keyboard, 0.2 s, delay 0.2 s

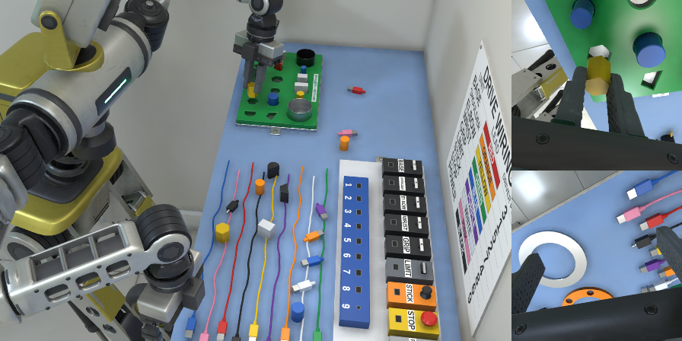R -120 818 522, 0 100 0, 36 0 93, 110. L -9 884 1228, -15 97 -20, 81 0 -59, 21. Base. Camera 1800, 0 69 72, 100 0 0

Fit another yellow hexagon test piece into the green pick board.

L> f10 x21
